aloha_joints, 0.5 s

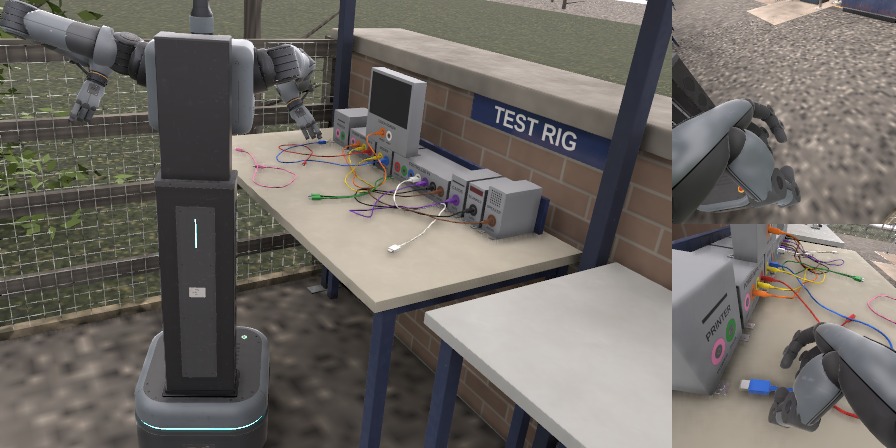R joints 80 30 -124 24 -70 97 2, 609 -364 868, 15 -43 -89, -97 -22 -6, 14, tips 18 26 108, 26 67 109, 6 44 75, -13 40 67. L joints 97 110 -119 119 -87 101 44, 280 440 989, 5 47 -88, 97 19 16, 18, tips 17 -22 108, 26 -70 109, 6 -44 75, -13 -40 67. Torso joints 678. Base. Camera -1748 -220 1568, 91 -10 -41, -7 -99 7
[1.698, 1.926, -2.074, 2.081, -1.516, 1.767, 0.769, 0.19, 0.017, -0.022, 0.108, 0.026, -0.070, 0.109, 0.006, -0.044, 0.075, -0.013, -0.040, 0.067, 1.394, 0.530, -2.160, 0.417, -1.220, 1.685, 0.026, 0.14, 0.018, 0.026, 0.108, 0.026, 0.067, 0.109, 0.006, 0.044, 0.075, -0.013, 0.040, 0.067, 0.678, 0.000, 0.000, 0.000]

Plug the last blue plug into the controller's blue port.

[1.698, 1.925, -2.074, 2.081, -1.516, 1.767, 0.769, 0.19, 0.018, -0.022, 0.108, 0.027, -0.070, 0.109, 0.006, -0.043, 0.075, -0.013, -0.040, 0.066, 1.385, 0.512, -2.159, 0.430, -1.222, 1.678, 0.061, 0.14, 0.018, 0.026, 0.108, 0.026, 0.067, 0.109, 0.006, 0.044, 0.075, -0.013, 0.040, 0.067, 0.678, 0.000, 0.000, 0.000]
